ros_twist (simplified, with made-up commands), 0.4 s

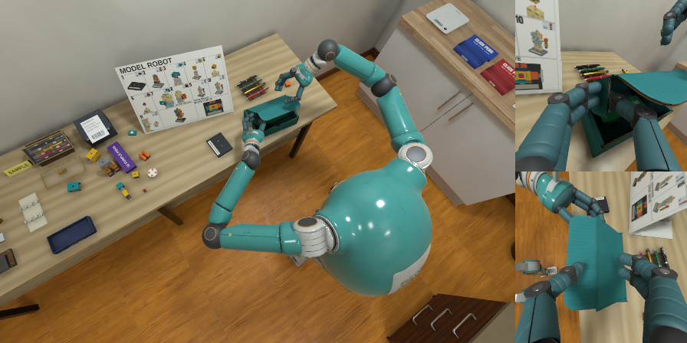R 592 -30 992, 13 57 -81, 99 -10 8, 48, tips 0 -33 145, 12 32 146, -12 32 147. L 604 98 904, 76 -59 -28, -55 -81 19, 2, tips 0 11 146, 12 -8 147, -12 -9 147. Base. Camera 135 477 1877, 25 -25 -94, -56 -83 7

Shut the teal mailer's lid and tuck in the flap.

right_twist: {linear: {x: 0.004, y: 0.145, z: -0.047}, angular: {x: -0.12, y: 0.00, z: 0.14}}
right_gripper: {position: 0.048}
right_thumb: {thumb_x: 0.000, thumb_y: 0.000, thumb_z: 0.000}
right_index: {index_x: 0.000, index_y: 0.000, index_z: 0.000}
right_middle: {middle_x: 0.000, middle_y: 0.000, middle_z: 0.000}
left_twist: {linear: {x: 0.000, y: 0.000, z: 0.000}, angular: {x: 0.00, y: 0.00, z: 0.00}}
left_gripper: {position: 0.000}
left_thumb: {thumb_x: 0.000, thumb_y: 0.000, thumb_z: 0.000}
left_index: {index_x: 0.000, index_y: 0.000, index_z: 0.000}
left_middle: {middle_x: 0.000, middle_y: -0.003, middle_z: 0.001}
cmd_vel: {linear: {x: 0.000, y: 0.000}, angular: {z: 0.000}}
